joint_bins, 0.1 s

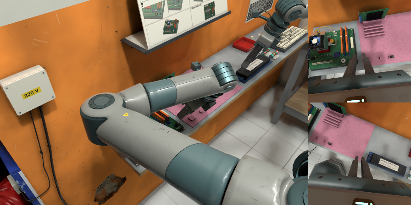R joints 110 76 -104 134 -97 75 44, 500 -360 980, 33 9 -94, 26 -97 0, 12. L joints 84 13 -92 124 -125 100 108, 530 -22 905, 49 0 -87, 0 -100 0, 24. Torso joints 666. Base. Camera 122 486 1533, 56 -50 -66, -68 -73 -2

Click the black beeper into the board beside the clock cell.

128 128 128 128 128 128 128 24 131 117 128 116 135 125 129 48 128 128 128 128
